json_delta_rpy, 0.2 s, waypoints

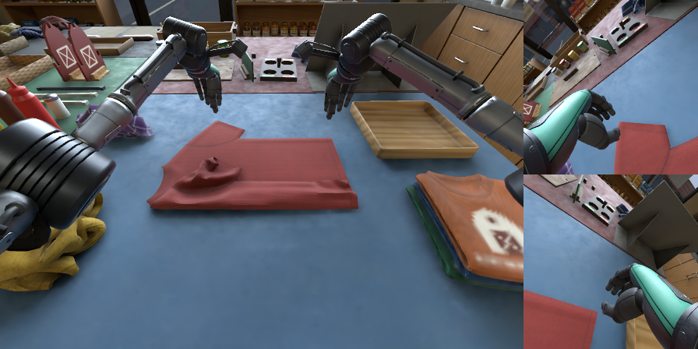R 742 -182 77, 0 0 -100, 99 -17 0, 21, tips 15 30 124, 21 67 125, 4 66 125, -13 68 122, -27 70 110. L 792 131 68, -1 -1 -100, -100 -2 1, 25, tips 15 -29 124, 21 -69 125, 4 -69 125, -13 -69 122, -27 -71 110. Base. Head 0 30. Camera 205 0 378, 70 0 -71, 0 -100 0

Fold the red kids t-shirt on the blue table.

{"right": {"position": {"x": -11.6, "y": 2.0, "z": -10.6}, "rotation": {"roll": 0.0, "pitch": 0.0, "yaw": -8.5}, "grip": 0.27, "thumb": {"thumb_x": -0.9, "thumb_y": -3.4, "thumb_z": 0.8}, "index": {"index_x": 0.0, "index_y": 0.7, "index_z": 0.9}, "middle": {"middle_x": 0.0, "middle_y": 1.6, "middle_z": 0.2}, "ring": {"ring_x": 0.0, "ring_y": -0.1, "ring_z": 0.0}, "little": {"little_x": 0.1, "little_y": -0.2, "little_z": 0.0}}, "left": {"position": {"x": -4.6, "y": 2.0, "z": -11.6}, "rotation": {"roll": 0.0, "pitch": 0.0, "yaw": 2.5}, "grip": 0.29, "thumb": {"thumb_x": -0.8, "thumb_y": 2.9, "thumb_z": 0.6}, "index": {"index_x": 0.3, "index_y": 0.6, "index_z": 0.7}, "middle": {"middle_x": 0.0, "middle_y": 1.3, "middle_z": -0.8}, "little": {"little_x": 0.0, "little_y": 0.2, "little_z": 0.0}}, "base": {"forward": 0.2, "left": 0.0, "turn_left": 0.0}, "head": {"pan": -0.2, "tilt": 0.0}}
